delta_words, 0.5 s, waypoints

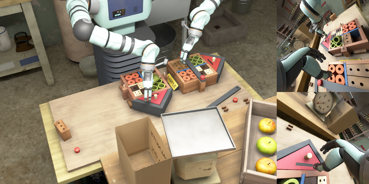R 6 990 1006, -2 100 0, -15 -1 -99, 43, tips 12 12 105, 20 67 105, 5 68 105. L 187 928 1182, -1 100 0, 48 1 88, 39, tips 13 -13 105, 20 -65 105, 5 -65 105. Base. Camera 1107, -3 69 72, 100 4 0

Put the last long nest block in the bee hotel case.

R left 183 up 5 near 63 cw 20 tipright 1 open 3t500498500i500501500m500501500 L left 1 near 1 tipaway 0 close 1t500501500i500500500m500500500 B500500500
